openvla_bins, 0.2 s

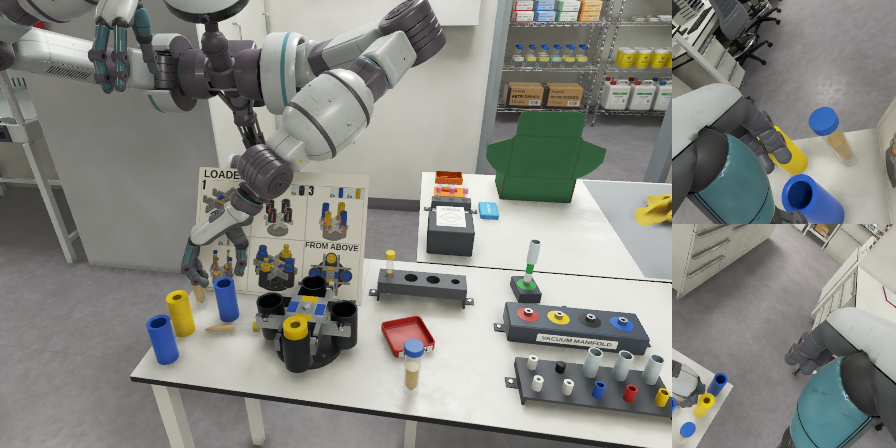R -389 -292 895, 3 87 50, -15 50 -86, 119, tips 21 -14 152, 30 130 154, 6 130 155. L -246 102 986, 3 87 49, 96 -16 23, 53, tips 21 -21 153, 30 -95 155, 5 -95 155. Base. Camera 698, -3 -87 -50

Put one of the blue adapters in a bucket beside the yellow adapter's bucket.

128 128 128 128 128 128 255 128 128 128 128 128 128 128 128 128 127 137 136 129 128 128 115 128 128 128 128 128 128 128 128 128 128 128 128
